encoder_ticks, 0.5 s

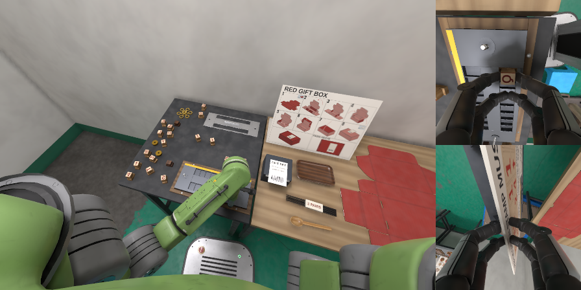R joints 101 -6 88 54 113 154 3, -18 -672 1117, -10 -36 -93, 98 14 -16, 0, tips 18 -7 145, 18 7 146, -18 7 146, -18 -6 146. L joints -42 -48 88 62 41 -127 78, 332 0 866, 6 5 -100, -99 14 -5, 18, tips 19 16 147, 18 -18 147, -18 -6 143, -18 6 143. Torso joints 720. Base. Head 8 55. Camera 102 8 1556, 57 8 -82, 14 -99 0
3196,1983,3054,2665,3334,3800,2086,0,18,-7,145,18,7,146,-18,7,146,-18,-6,146,1576,1503,3045,2759,2510,600,2932,18,19,16,147,18,-18,147,-18,-6,143,-18,6,143,720,0,0,2048,2139,2673

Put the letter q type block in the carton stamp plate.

3194,1981,3059,2665,3329,3800,2085,1,18,16,131,19,-29,121,-17,-28,123,-17,31,117,1623,1513,3044,2745,2559,603,2894,3,19,2,141,18,5,138,-18,4,138,-18,-4,138,720,0,0,2048,2139,2673
